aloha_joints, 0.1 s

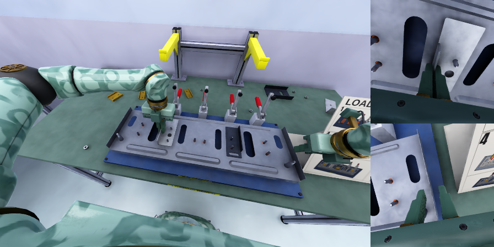R joints 81 84 -80 133 -139 86 27, 420 -353 121, 34 -1 -94, 0 -100 1, 24. L joints 95 39 -96 106 -119 104 34, 438 161 89, -18 -1 -98, 0 -100 0, 2. Torso joints 283. Base. Head 10 52. Camera 163 13 511, 61 11 -79, 17 -98 0
[1.654, 0.678, -1.675, 1.848, -2.077, 1.818, 0.596, 0.02, 1.418, 1.470, -1.405, 2.324, -2.418, 1.502, 0.480, 0.22, 0.283, 0.000, 0.000, 0.000, 0.175, 0.907]

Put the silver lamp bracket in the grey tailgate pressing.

[1.644, 0.676, -1.677, 1.842, -2.082, 1.807, 0.598, 0.00, 1.418, 1.469, -1.405, 2.322, -2.418, 1.501, 0.479, 0.22, 0.283, 0.000, 0.000, 0.000, 0.175, 0.907]
